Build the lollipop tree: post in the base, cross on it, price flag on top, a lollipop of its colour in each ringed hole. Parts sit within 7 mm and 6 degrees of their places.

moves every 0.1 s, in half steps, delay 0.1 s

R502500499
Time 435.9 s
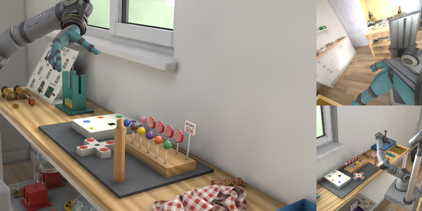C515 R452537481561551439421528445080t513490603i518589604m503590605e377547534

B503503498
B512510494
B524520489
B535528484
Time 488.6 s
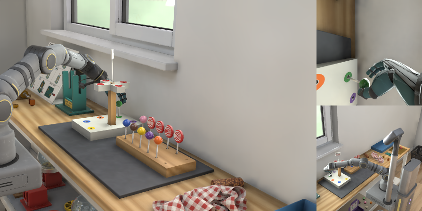C515 R461609653547579462558505582040t513513605i518566605m503566605e402555575

R474426516506500504500
R463402515511498507500
R448386504517498511500
R437380489522498513500
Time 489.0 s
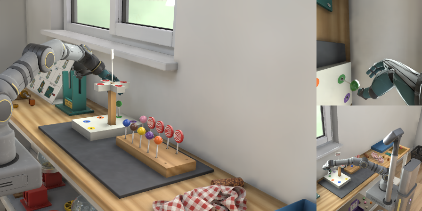C515 R457598656546582464557504582041t513512605i518566605m503566605e401553575

R429384462525498517500
R427394437528496518500
R432410410529496522500
R437426389531496521500
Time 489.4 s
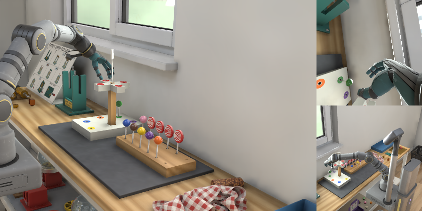C515 R447582652540588475556498583041t513512605i518566605m503566605e397537564

R450442371531498523500
R463454360532498525500
R482466354532498525500
R496474351535498526500
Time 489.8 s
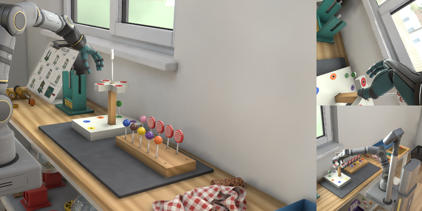C515 R437571631528596495554489583041t513512605i518566605m503566605e389520540

R510482350535498526500
R525488349537498525500
R538492351536498523500
R549496353536496523500e486522378
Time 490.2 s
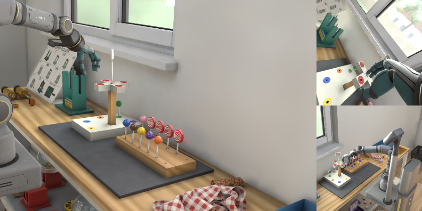C515 R438568608515598514555480581041t513512605i518566605m503566605e377517517

R560500358534496524500
R568508363534496524500
R576514369531496523500
R585516374531496521500
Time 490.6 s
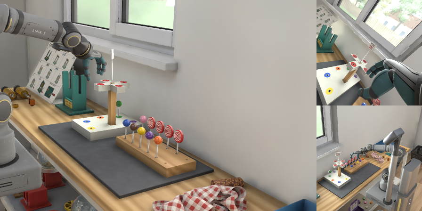C515 R446568586502594533556472578041t513512605i518566605m503566605e376521498

R593522380528498520500
R600524386526498518500e565536443
R606530392523498517500
R610536397520498514500
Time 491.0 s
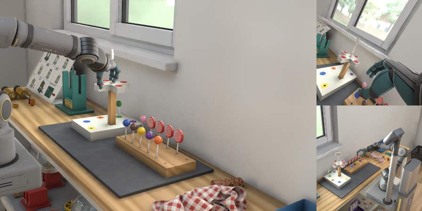C515 R460570568491587548558465574041t513512605i518566605m503566605e384526486

R613546407
R615554417506502506500
R616564433
R613576449
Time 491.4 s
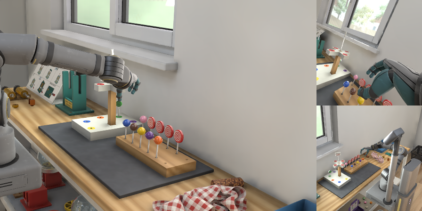C515 R478577553486583555559463572041t513512605i518566605m503566605e398534480

R603592472
R585602493
R560602513
R536590523
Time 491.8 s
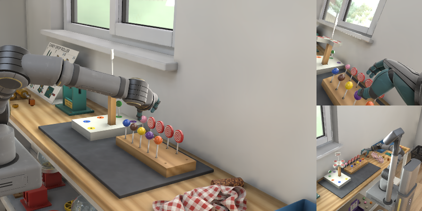C515 R493591549485582555560463571041t513512605i518566605m503566605e413544478

R517562519
R507532513
R502510506499500498500
R501502502
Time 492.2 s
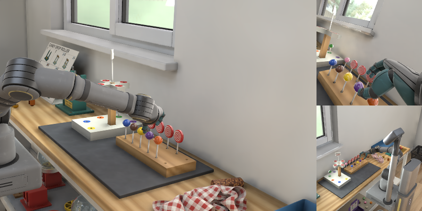C515 R497601552486583554560463571041t513512605i518566605m503566605e420551478

hold
hold
R501512508500498500500
R501526515500496500500
R500534519
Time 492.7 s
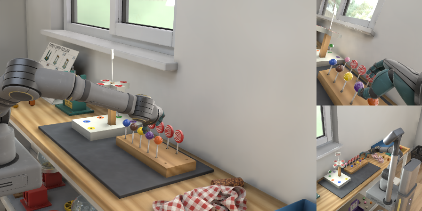C515 R497601552486583554559463572041t513512605i518566605m503566605e420551478

R499536520
R498534518
R500530517
R500522513
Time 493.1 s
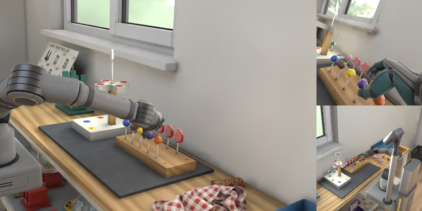C515 R496607555485583554558463572041t513512605i518566605m503566605e423554478

hold
hold
Rt500503500i500497500m500497500
Rt500505500i500495500m500495500
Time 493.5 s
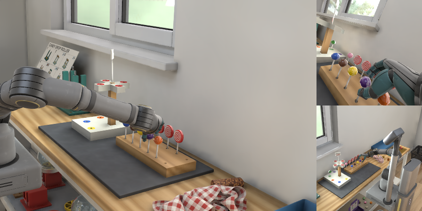C515 R496609556485583554558463572041t513512605i518566605m503566605e424556479

Rt500506500m500495500
Rt500505500i500495500m500495500
Rt500505500i500495500m500495500
Rt500505500m500495500
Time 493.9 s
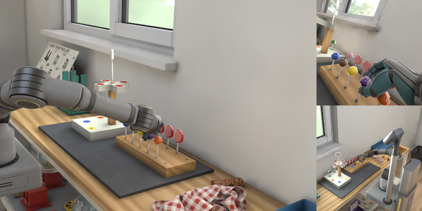C515 R496610556485583554558463572031t513517605i518561605m503561605e424556479

Rt500506500i500495500m500495500
Rt500501500i500495500m500495500
Ri500499500m500495500
Ri500501500
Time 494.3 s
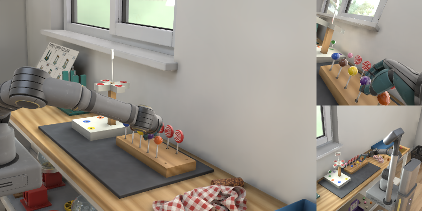C515 R496610556485583554558463572022t513521605i518556606m503555606e424556479

Rt500508498i500497499m500500499
Rt501511498i500495499m500500499
R500496500t500508498i500497499
R501478502i500497499m500498499
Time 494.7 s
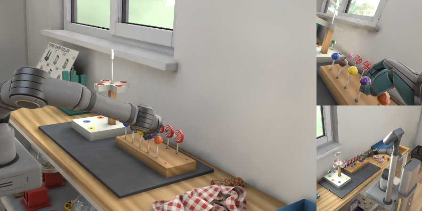C515 R496610556485583554558463572021t513521605i518556605m503554605e424556479

R503456503i500496499
R504430505m500497499e490460519
R505410507
R505392520500498500500t501507499
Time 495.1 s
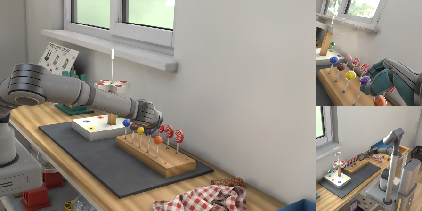C515 R497604556485583554558463572021t513522604i518556605m503555605e423553480

R503382539500496500500
R497388569500490500500
R489404595502486499500i499495499
R481434619502484499500
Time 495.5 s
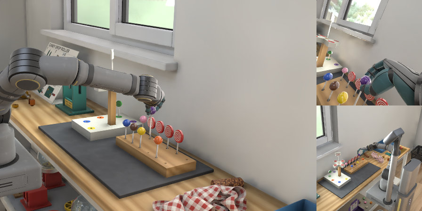C515 R497587561484583553557463574021t513522605i518556605m503554605e421545485

R476460634502482499500
R470486642504480499500t501508498e539500567
R467504646503480497500e542510570
R464518644503478497500e545520573
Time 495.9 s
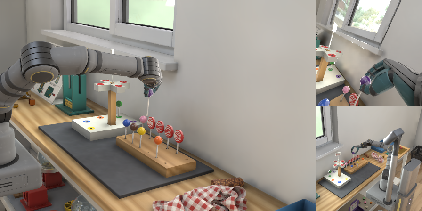C515 R494578581479583552549463579021t513522605i517556605m503554605e426543495

R464530642503478497500e548530574
R463538641503478497500
R464546638503478497500
R464552636501480497500
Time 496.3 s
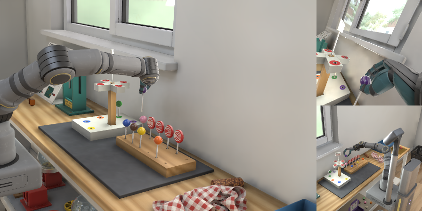C515 R488582604474582551538461583021t513522605i517556605m503554605e434547507

R462558632502480499500
R464562625502484499500
R466566612502486499500
R475562585501490497500
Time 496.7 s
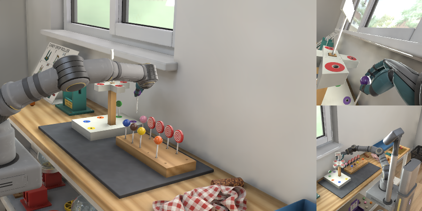C515 R482591625469582548528460587021t513522605i517556605m503554605e440555522

R483554555
R491534529
R495518510500498500500
R499506503
